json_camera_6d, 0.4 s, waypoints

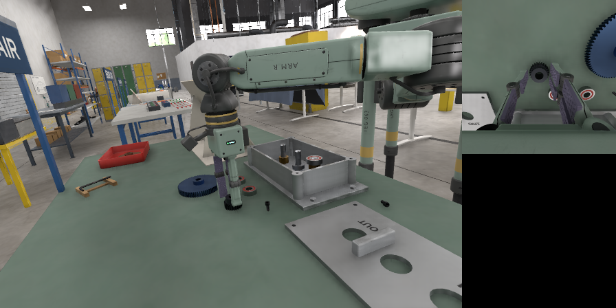R 1 82 549, 12 94 30, -32 -25 91, 40. Base. Camera 1139, -12 -94 -30
{"arm": {"position": [0.001, 0.082, 0.549], "rotation": [-0.938, 0.211, -0.274, -0.323, -0.252, 0.912], "gripper": 0.040}, "base": [0.000, 0.000, 0.000]}

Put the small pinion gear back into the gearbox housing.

{"arm": {"position": [0.001, 0.082, 0.549], "rotation": [-0.938, 0.211, -0.274, -0.323, -0.253, 0.912], "gripper": 0.000}, "base": [0.000, 0.000, 0.000]}
